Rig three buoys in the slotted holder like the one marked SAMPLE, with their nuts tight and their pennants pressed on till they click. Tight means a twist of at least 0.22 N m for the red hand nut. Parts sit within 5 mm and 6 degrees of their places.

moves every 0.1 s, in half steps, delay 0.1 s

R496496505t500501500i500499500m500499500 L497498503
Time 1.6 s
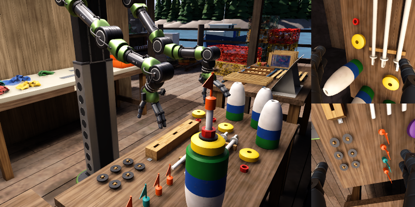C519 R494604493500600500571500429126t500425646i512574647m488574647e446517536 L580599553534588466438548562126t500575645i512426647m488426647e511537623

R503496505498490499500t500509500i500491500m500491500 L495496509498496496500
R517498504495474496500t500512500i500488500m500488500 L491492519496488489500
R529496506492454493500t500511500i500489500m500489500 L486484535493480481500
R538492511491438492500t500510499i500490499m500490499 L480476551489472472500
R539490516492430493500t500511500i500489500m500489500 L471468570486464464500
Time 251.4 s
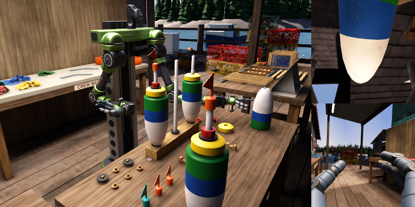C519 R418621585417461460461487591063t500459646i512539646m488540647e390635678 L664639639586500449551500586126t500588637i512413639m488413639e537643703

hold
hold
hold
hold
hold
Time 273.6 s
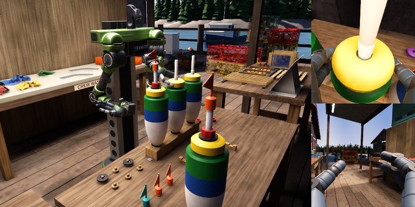C519 R417622584417462459461487591063t500459646i512539646m488540647e390635678 L528585580577551463457501410093t500556645i512445646m488447646e497628664

Lt500503500i500497500m500497500
Lt500504500i500496500m500496500
Lt500507500i500493500m500492500
Lt500505500i500496500m500494500
hold
R503500497501500498500t500498499i500504500m500502499 L496496505
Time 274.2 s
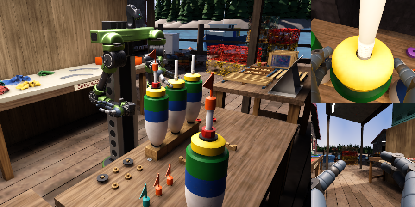C519 R417622584417462459461487591063t500459646i512539646m488540647e390635678 L528585580577551463457501410107t500563645i512438647m488439646e496628664

R517510475508498494500 L473480516
R533524444516496485500t500498500 L447464528
R552536413525494477500m500501500 L426450537
R562544392530492471500 L427448545500498500500
R566548380533488468500 L456450573500486494500
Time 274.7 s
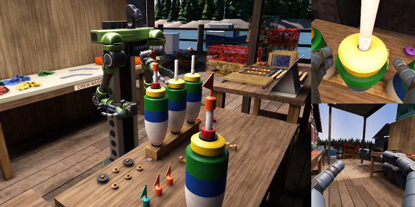C519 R423627573415475454458481589068t500457645i512542646m488542646e403644671 L518579584577551463457500410108t500563645i512438647m488438646e489625662

R563550372534486466500 L493460603501470490500
R554552367534480466500 L528478627505458485500
R544554364532476467500 L546496640507450482500
R536558364530472465500 L556516643513444479500
R528560363529470467500 L559532643515442479500
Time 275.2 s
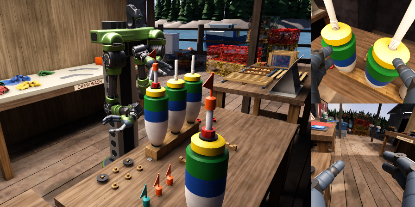C519 R436640542419509442442472576068t500457646i512542646m488542646e425652655 L520573609589544486481506402108t500563645i512438647m488438646e483628667

R524562362527468465500 L557544642518444476500
R523562364526468464500 L551552642517446475500
R519560371524468466500 L547556644518448473500
R518554381520470467500 L545558644518450473500
R514546401518474473500 L545562644519450472500
